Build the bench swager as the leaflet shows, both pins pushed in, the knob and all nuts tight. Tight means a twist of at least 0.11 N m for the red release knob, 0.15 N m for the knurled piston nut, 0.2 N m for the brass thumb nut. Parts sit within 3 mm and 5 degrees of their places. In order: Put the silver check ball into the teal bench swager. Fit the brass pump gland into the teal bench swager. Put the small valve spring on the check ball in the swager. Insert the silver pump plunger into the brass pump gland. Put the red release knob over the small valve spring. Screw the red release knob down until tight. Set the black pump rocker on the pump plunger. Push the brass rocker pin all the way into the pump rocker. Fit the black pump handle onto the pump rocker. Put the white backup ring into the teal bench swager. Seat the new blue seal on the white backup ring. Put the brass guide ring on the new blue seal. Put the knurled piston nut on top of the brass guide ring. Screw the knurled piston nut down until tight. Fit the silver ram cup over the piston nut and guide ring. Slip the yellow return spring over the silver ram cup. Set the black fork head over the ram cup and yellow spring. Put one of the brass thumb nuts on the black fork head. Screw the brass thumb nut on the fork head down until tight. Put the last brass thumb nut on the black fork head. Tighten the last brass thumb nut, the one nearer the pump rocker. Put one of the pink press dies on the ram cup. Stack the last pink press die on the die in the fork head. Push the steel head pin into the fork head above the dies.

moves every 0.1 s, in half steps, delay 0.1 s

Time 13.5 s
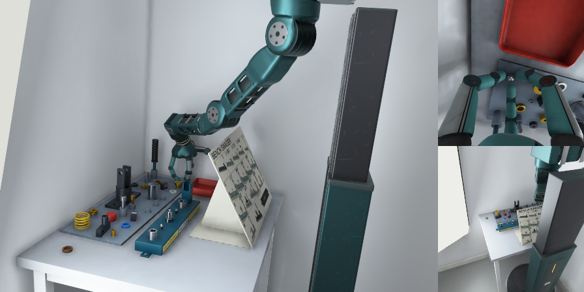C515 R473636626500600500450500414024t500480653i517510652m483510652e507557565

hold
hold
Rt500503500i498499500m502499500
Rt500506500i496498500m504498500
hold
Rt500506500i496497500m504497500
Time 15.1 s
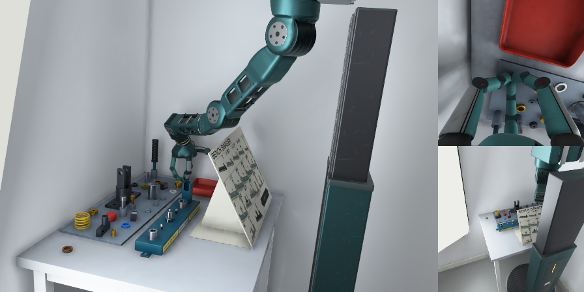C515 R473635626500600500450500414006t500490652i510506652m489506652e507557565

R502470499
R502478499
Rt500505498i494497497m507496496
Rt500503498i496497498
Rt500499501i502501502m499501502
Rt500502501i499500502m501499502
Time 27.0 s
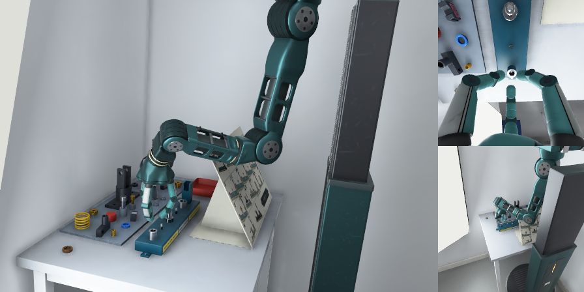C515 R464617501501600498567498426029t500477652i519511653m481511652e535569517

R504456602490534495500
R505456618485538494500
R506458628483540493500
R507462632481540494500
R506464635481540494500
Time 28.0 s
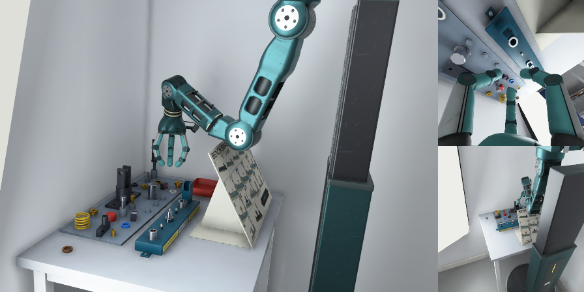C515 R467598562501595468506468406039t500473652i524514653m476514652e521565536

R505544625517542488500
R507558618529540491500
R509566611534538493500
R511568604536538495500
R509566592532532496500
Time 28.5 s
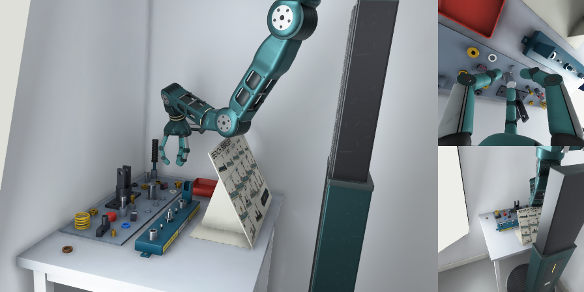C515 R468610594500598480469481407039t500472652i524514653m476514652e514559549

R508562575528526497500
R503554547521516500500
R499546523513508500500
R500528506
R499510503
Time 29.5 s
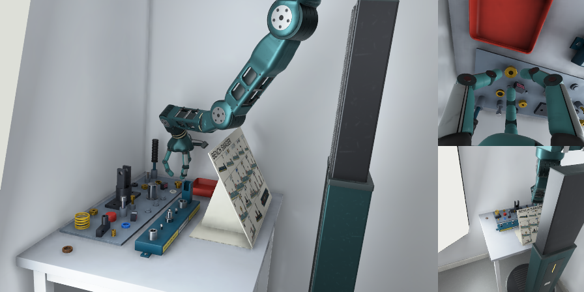C515 R470627612500600500450500413039t500472652i524514653m476514652e510555554

R500528500
R500526500
R500520500
R500510500
hold
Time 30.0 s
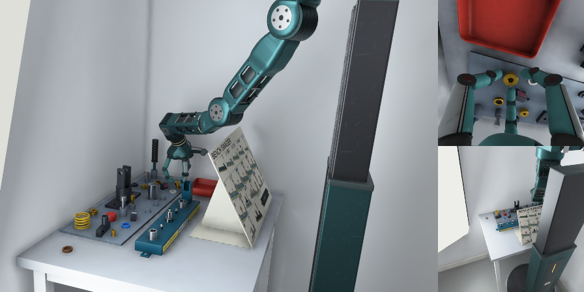C515 R470633612500600500450500413039t500472652i524514653m476514652e508553556

hold
hold
Rt500505500i495497500m504498500
hold
Rt500505500i495497500
Rt500505500i495497500m504498500
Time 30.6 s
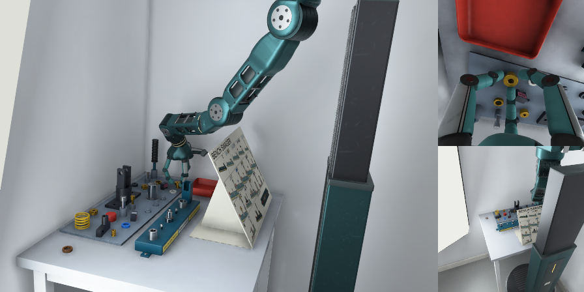C515 R470634612500600500450500413031t500477652i520512653m479512652e508553556

Rt500505500i495497500m504498500
Rt500505500i495497500m504498500
Rt500503499i496498498m503498499
Rt500508496i488493494m511494495
Rt500514492i481489488m518490489
Rt500516492i480488487m520488488
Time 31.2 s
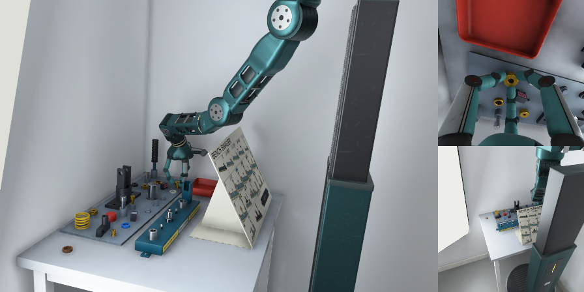C515 R470634612500600500450500413023t500481653i516509653m481511653e508553556

R500494500
R500484500
R500474500i481489488
R500468500
R500474500
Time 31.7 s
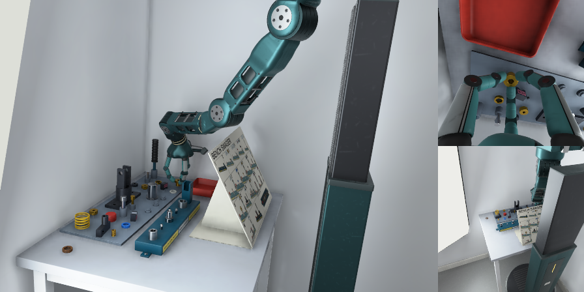C515 R470631612500600500450500413021t500482652i515509652m482510652e509554555

R500486500
hold
hold
hold
R500494500
R500482500e500482500
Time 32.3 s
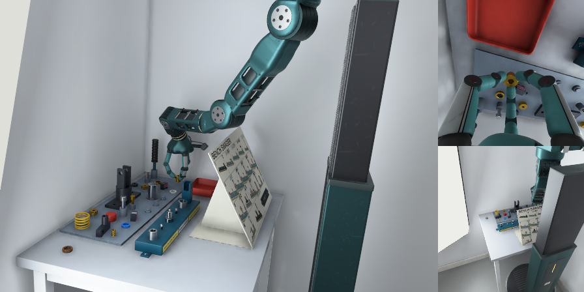C515 R470628612500600500450500413021t500482652i515509652m482510652e510555554

R500466500e500464500
R500456500e500454500
R502460499e500456500
R502472499e500466500
R500488500
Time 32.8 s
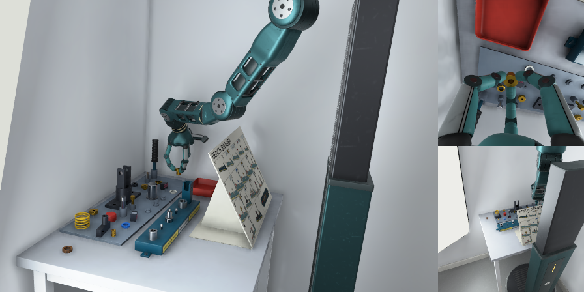C515 R470619612500600500450500413021t500482652i515509652m482510652e510547554

hold
hold
hold
hold
B498500502
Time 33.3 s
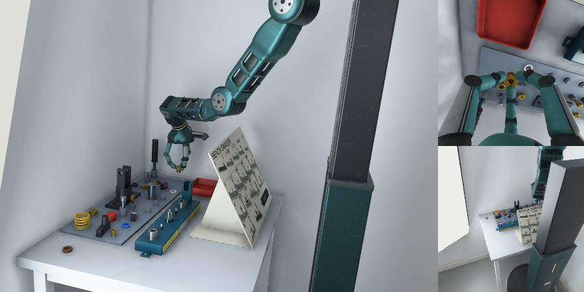C515 R470618612500600500450500413021t500482652i515509652m482510652e510545554

B487500510
R502498499 B472499523
R506496498 B459498538
R508492493 B456498545
B463498537
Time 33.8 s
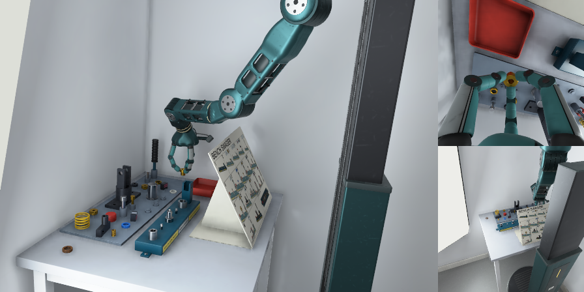C515 R476618604500600500455500411021t500482652i515509652m482510652e518545550

R500498500 B479499525
B489499510
R485510507 B487499496
B481499489
B483499492
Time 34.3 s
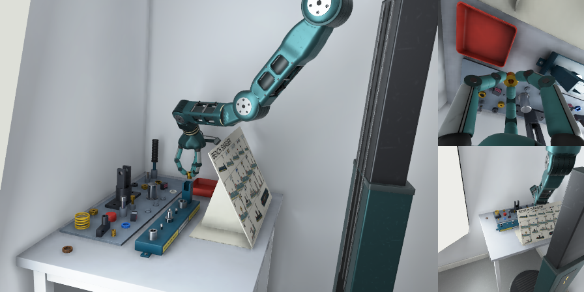C515 R482619598501600500459500409021t500482652i515509652m482510652e528545544

hold
hold
hold
hold
hold
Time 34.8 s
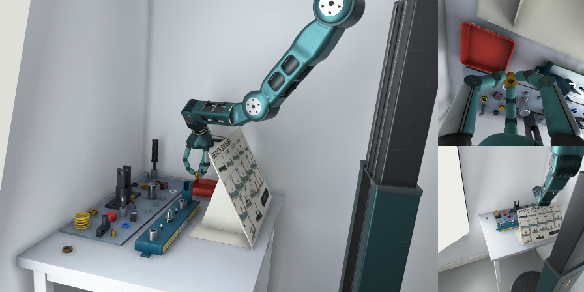C515 R488618597500600500458500409021t500482652i515509652m482510652e533545544

hold
hold
hold
hold
R494502501
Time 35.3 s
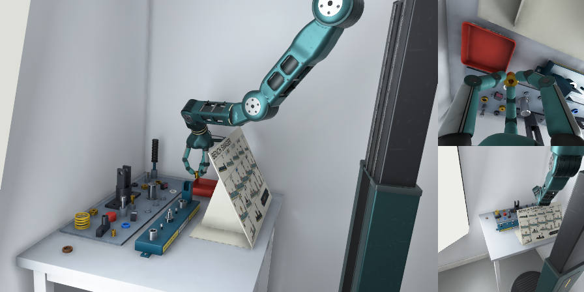C515 R489617598500600500458500409021t500482652i515509652m482510652e533545544

R496500499 B500500500
R498484490500504500500
R497470478500508502500
R488466456501514506500
R476474434502522508500
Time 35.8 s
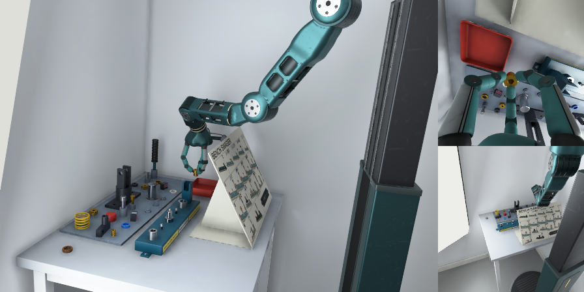C515 R487614595499600500454500411021t500482652i515509652m482510652e533546543

R468478413500530508500
R463478402500536510500
R464482398498538509500
R468488399498536509500
R477500411499532506500i481489489m519488489
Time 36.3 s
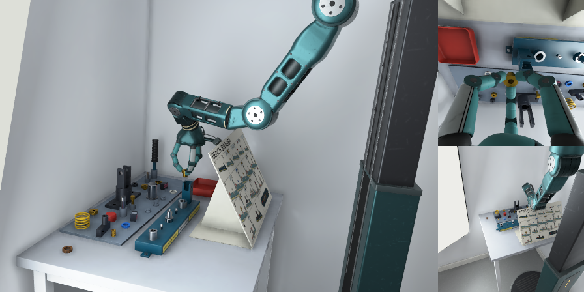C515 R479609572491600503431496428021t500482652i515509652m482510652e533549533

R489512427499530502500m519488489
R500522449498524500500m519488489
R508528465500518500500m518488489
R513534476500512500500m518488489
R513534485500510500500m518488489
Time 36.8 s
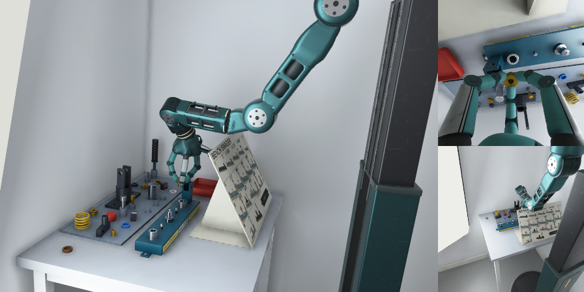C515 R477613557490599506417495444021t500482652i515509652m482510652e532550527

R508534492m519488489
R505532497500504500500m518488489
R502520500m518488489
Rm518488489
R500500500m518488489
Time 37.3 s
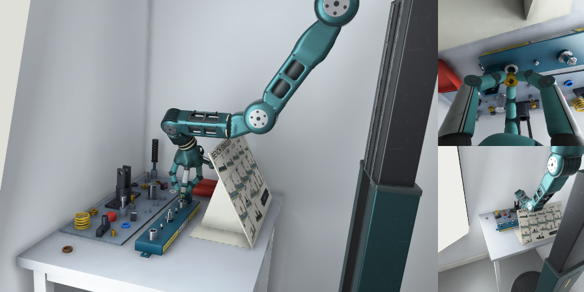C515 R479620555490599506415495448021t500482652i515509652m482510652e533550526

Rm518488489
Rm518488489
R501506498503500503500m518487489
R503512495505500505500m518487489
R503514495505500505500m518487489
R501512498m518487489
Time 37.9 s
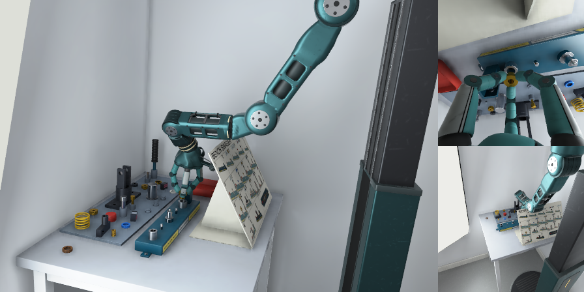C515 R479622555488599508415494448021t500482652i515509652m482510652e534551525

R502508500m518487489
R504504499m518487489
Rm518487489
R505500497i481490489m518487489
R505500497m518487489
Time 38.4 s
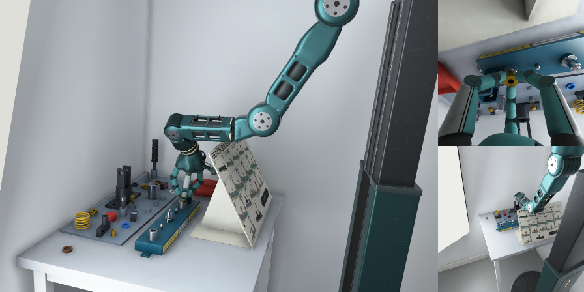C515 R480624554487599509415493448021t500482652i515509652m482510652e535551524

R503502497m518487489
R500504500497498495500m518487489
R497504503493498489500m518487489
R495504503493500487500m518487489
R493502504493502487500m518487489
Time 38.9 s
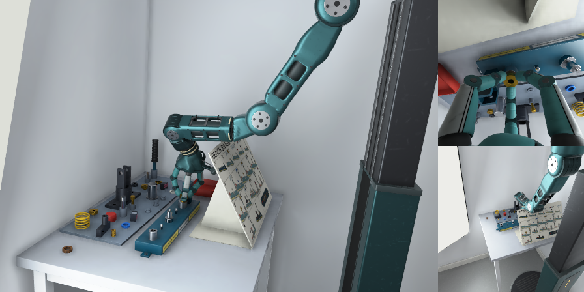C515 R480624554490599507415495447021t500482652i515509652m482510652e533550525

Rm518487489
R498498500497500497500m518487489
Rm518487489
Rm518487489
R498500500m518487489
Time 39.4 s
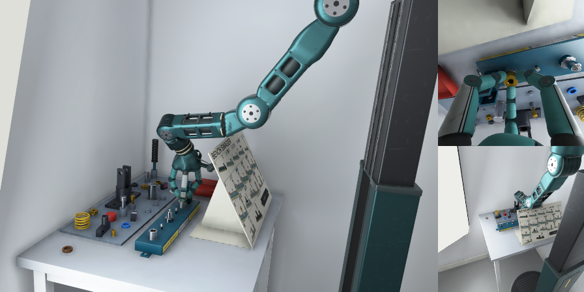C515 R480625554496600503415499448021t500482652i515509652m482510652e528547527

R497508503499500496500m518487489
R497512503497500495500m518487489
R498510500m518487489
R500504500m518487489
Rm518487489
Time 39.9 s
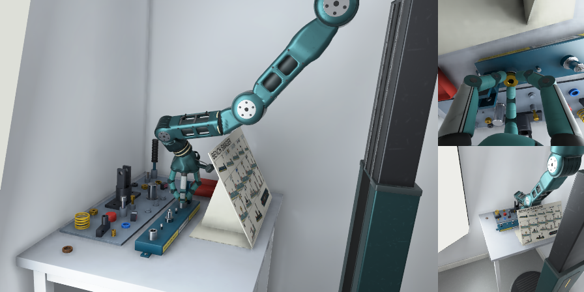C515 R479626555499600502415500448021t500482652i516509652m482510652e524545528

Ri481490489m518487489
Rt500512494i486492492m514490492
Rt500504498i495497498m505496498
Rt500499500i501500500m499500500
Rt500499500
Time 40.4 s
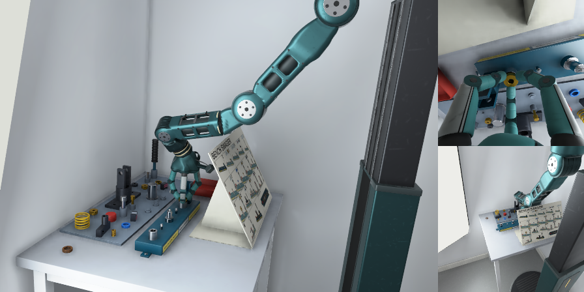C515 R479626555499600502415500448022t500481652i516509652m482510652e524545528

Rt500498500i501501500m499501500
Rt500498500i501501500m498501500
Rt500496500i503502500m497502500
Rt500497500
Ri504502500m499501500
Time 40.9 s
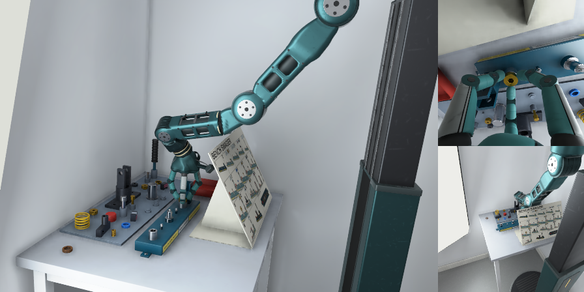C515 R479626555499600502415500448029t500478652i518511653m479512652e524545528

Rt500499500
R500498500t500499500
R500488500t500499500
R500474500
R500466500
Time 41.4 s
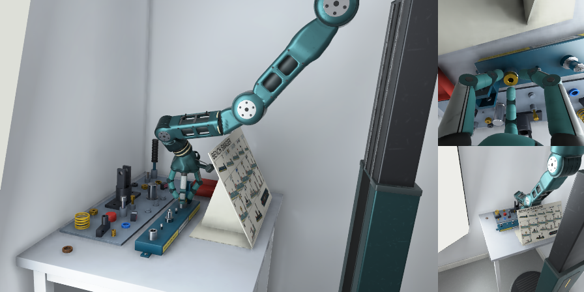C515 R479626555499600502415500448034t500475652i522513653m478513652e525545528

R500464500
R502476500
R502490500
hold
hold
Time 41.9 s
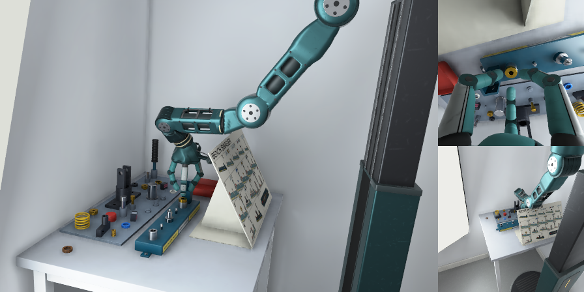C515 R479619555499600502415500448035t500475652i522513653m478513652e527547528

R495496495502500500500
R490490492506498499500
R486488493506498499500
R487490499506498499500
R492494500
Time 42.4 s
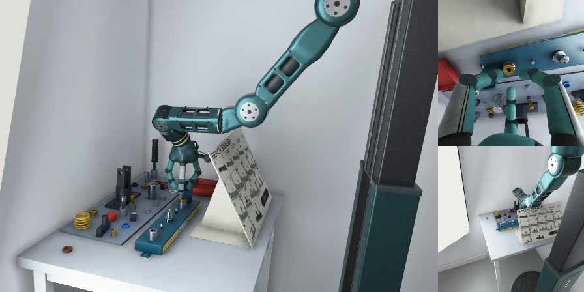C515 R477617554499600505415502447035t500475652i522513653m478513652e526546527

R496496501
hold
hold
B501500500
B510500500
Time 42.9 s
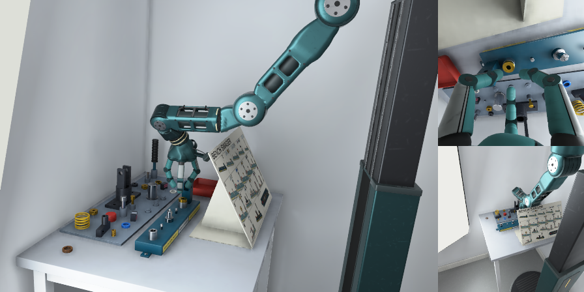C515 R477616554500600506415503447035t500475652i522513653m478513652e525545526

B525500500
B541500500
B549500500
B549500500
B540500500
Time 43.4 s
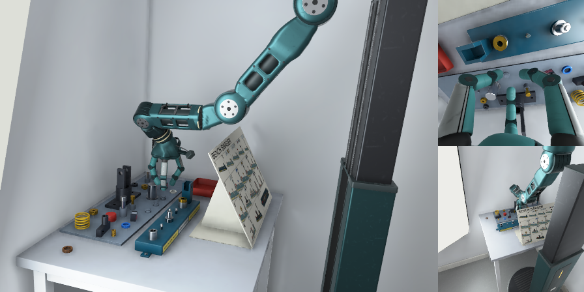C515 R460616557499600506415503447035t500475652i522513653m478513652e511545529

B524500500
hold
hold
hold
hold
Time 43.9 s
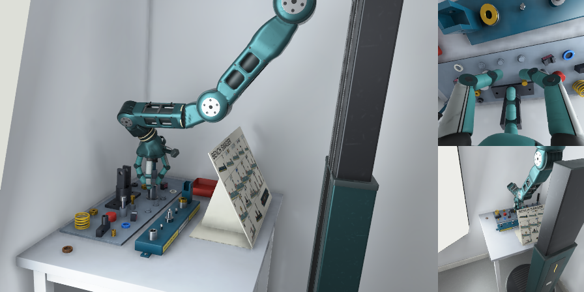C515 R452616558499600506415503447035t500475652i522513653m478513652e500545531

hold
hold
hold
hold
hold
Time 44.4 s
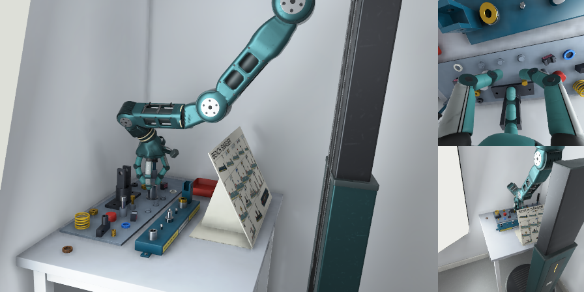C515 R451617558500600506415503447035t500475652i522513653m478513652e500545531

hold
R492504483500488500500t500502500i497498500m502499500
R484506465500476500500t500505500i495497500m504498500
R479506445498462500500
R478506431498452500500t500502499i497498498m503498499
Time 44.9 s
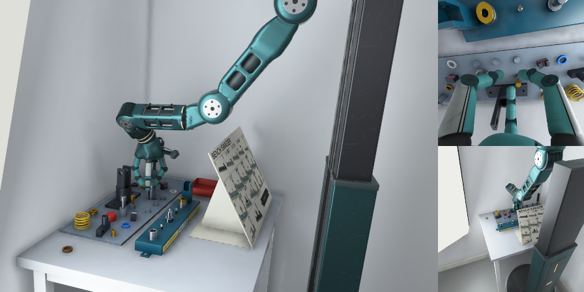C515 R450617554499600506422503438029t500478652i519511653m480512652e501546529

R475508418498440500500t500506497i491495495m509495496
R470508406499434502500t500501500i498499499m502499499
R467508401497430503500t500505499i494497498m506497498
R467510401497428503500t500508497i491495496m509495496
R467510403497428503500t500498501i504502502m497502502
